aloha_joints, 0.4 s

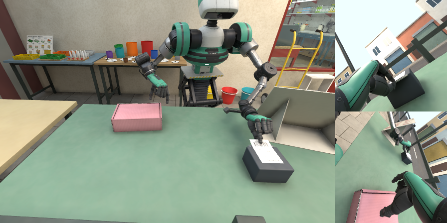R joints -16 37 42 128 76 -91 -55, 346 -383 915, 16 -14 -98, 57 82 -2, 59, tips 15 -3 125, 15 97 125, 6 44 74, -10 40 66, -21 39 59. L joints 60 19 -84 72 131 46 -67, 683 -13 865, 79 -17 -59, -58 13 -81, 0, tips 15 -39 124, 17 -52 125, 6 -44 70, -10 -40 62, -21 -39 56. Torso joints 251. Base. Camera 1072 -473 1297, -83 16 -53, 18 98 1
[1.049, 0.334, -1.461, 1.253, 2.283, 0.798, -1.162, 0.00, 0.015, -0.039, 0.124, 0.017, -0.052, 0.125, 0.006, -0.044, 0.070, -0.010, -0.040, 0.062, -0.021, -0.039, 0.056, -0.284, 0.651, 0.725, 2.239, 1.326, -1.591, -0.965, 0.61, 0.015, -0.003, 0.125, 0.015, 0.097, 0.125, 0.006, 0.044, 0.074, -0.010, 0.040, 0.066, -0.021, 0.039, 0.059, 0.251, 0.000, 0.000, 0.000]

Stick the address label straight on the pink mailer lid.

[1.078, 0.385, -1.438, 1.374, 2.388, 0.818, -1.277, 0.00, 0.016, -0.047, 0.121, 0.018, -0.040, 0.121, 0.006, -0.044, 0.065, -0.009, -0.041, 0.058, -0.021, -0.040, 0.053, -0.284, 0.652, 0.724, 2.238, 1.326, -1.591, -0.965, 0.61, 0.016, -0.002, 0.125, 0.015, 0.097, 0.125, 0.006, 0.044, 0.074, -0.010, 0.041, 0.065, -0.021, 0.039, 0.059, 0.251, 0.000, 0.000, 0.000]
